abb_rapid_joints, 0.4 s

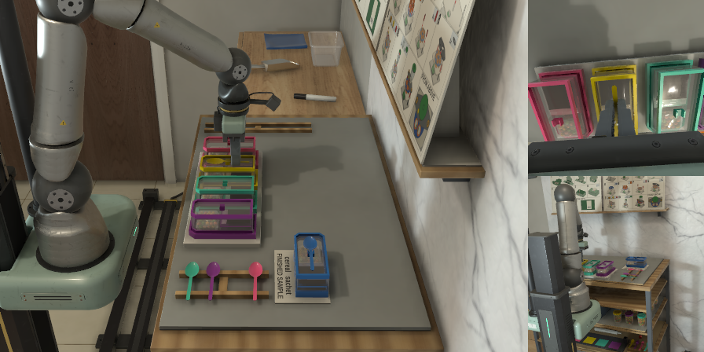R joints -11 5 15 122 -1 53 27, 382 163 84, 0 1 -100, 0 -100 -1, 5. Torso joints 418. Base. Camera 457 -1049 799, -1 85 -53, 100 1 0
MoveAbsJ [-11.4,4.8,14.6,122.3,-1.1,52.9,26.7], vmax, fine, tool0;
g_MoveTo 4.7;
Set_torso [417.6];
Set_base [0.0,0.0,0.0];

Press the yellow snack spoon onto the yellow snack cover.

MoveAbsJ [-11.4,4.3,14.5,122.0,-1.0,53.7,26.7], vmax, fine, tool0;
g_MoveTo 0.0;
